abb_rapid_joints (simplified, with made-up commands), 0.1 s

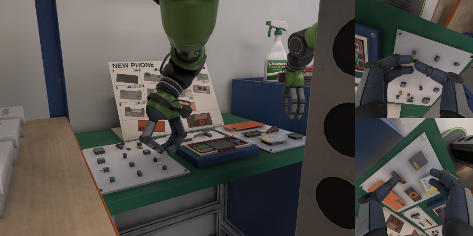R joints 13 -32 109 -17 -40 -153, 297 -291 87, 0 0 -100, -87 50 0, 65, tips 0 -42 146, 12 40 147, -12 40 147. L joints -29 -19 93 -32 -103 -48, 269 188 43, -1 5 -100, -21 98 5, 1, tips 0 10 129, 12 -10 131, -12 -7 130. Torso joints 824. Base. Camera -282 428 271, 87 -44 -23, -46 -89 -2
T_ROB_R: MoveAbsJ [12.8,-31.9,109.3,-17.3,-39.8,-153.1], v10, fine, tool0;
T_ROB_R: g_MoveTo 64.9;
T_ROB_R: Set_thumb [0.0,-41.8,145.5];
T_ROB_R: Set_index [11.5,40.3,146.7];
T_ROB_R: Set_middle [-11.5,40.2,146.7];
T_ROB_L: MoveAbsJ [-28.8,-18.8,92.8,-31.8,-103.0,-48.0], v10, fine, tool0;
T_ROB_L: g_MoveTo 1.0;
T_ROB_L: Set_thumb [0.0,9.7,129.5];
T_ROB_L: Set_index [11.5,-10.1,131.4];
T_ROB_L: Set_middle [-11.5,-6.8,129.9];
Set_torso [824.2];
Set_base [0.0,0.0,0.0];

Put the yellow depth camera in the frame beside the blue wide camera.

T_ROB_R: g_MoveTo 65.3;
T_ROB_R: Set_thumb [0.0,-42.1,145.6];
T_ROB_R: Set_index [11.5,40.1,146.7];
T_ROB_R: Set_middle [-11.5,40.4,146.4];
T_ROB_L: MoveAbsJ [-30.4,-17.9,92.8,-30.2,-105.5,-45.4], v80, fine, tool0;
T_ROB_L: g_MoveTo 0.0;
T_ROB_L: Set_thumb [0.0,7.5,128.6];
T_ROB_L: Set_index [11.5,-6.1,129.4];
T_ROB_L: Set_middle [-11.5,-7.5,129.8];
